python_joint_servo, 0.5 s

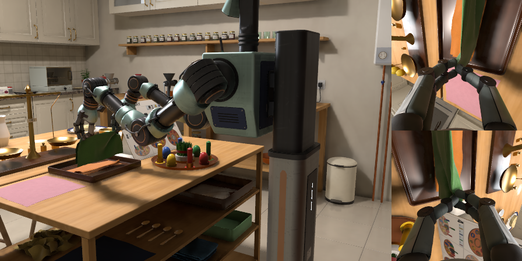R joints 52 -14 68 -7 -91 5, 734 -98 933, 47 11 -87, 88 0 48, 0, tips 0 -5 145, 12 5 146, -12 4 143. L joints 52 -14 68 -7 -91 5, 735 98 933, 48 -11 -87, -88 0 -48, 0, tips 0 7 146, 12 -7 147, -12 -5 146. Torso joints 627. Base. Camera -455 1127 1226, 52 -83 -18, -85 -53 0
right.servo_j([0.906, -0.246, 1.181, -0.115, -1.587, 0.093])
right.gripper.move(0.000)
right.move_thumb(0.000, -0.005, 0.145)
right.move_index(0.012, 0.005, 0.146)
right.move_middle(-0.012, 0.004, 0.143)
left.servo_j([0.904, -0.247, 1.183, -0.120, -1.581, 0.093])
left.gripper.move(0.000)
left.move_thumb(0.000, 0.007, 0.146)
left.move_index(0.012, -0.007, 0.147)
left.move_middle(-0.012, -0.005, 0.146)
torso.move(0.627)
base.move(0.000, 0.000, 0.000)

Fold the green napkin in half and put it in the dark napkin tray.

right.servo_j([0.949, -0.232, 1.078, -0.107, -1.484, 0.096])
right.move_thumb(0.000, 0.017, 0.131)
right.move_index(0.012, -0.013, 0.137)
right.move_middle(-0.012, -0.005, 0.138)
left.servo_j([0.945, -0.233, 1.084, -0.110, -1.481, 0.096])
left.move_thumb(0.000, -0.019, 0.131)
left.move_index(0.012, 0.014, 0.136)
left.move_middle(-0.012, 0.013, 0.136)
